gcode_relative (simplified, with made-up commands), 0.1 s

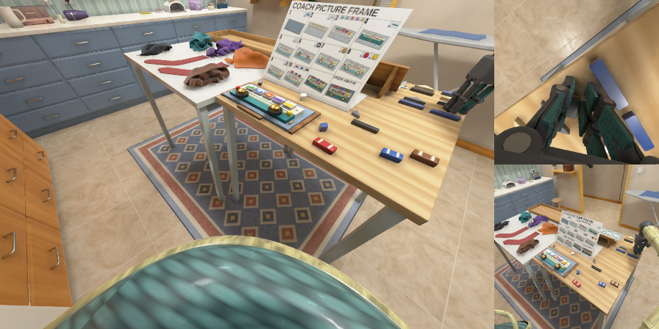R 886 -445 848, 0 0 -100, -24 97 0, 17. Base. Camera 110 29 1136, 62 25 -74, 38 -92 0

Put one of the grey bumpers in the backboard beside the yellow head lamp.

G91 G1 X-0.3 Y0.0 Z7.4 A0.0 B0.0 C0.0 S0.3
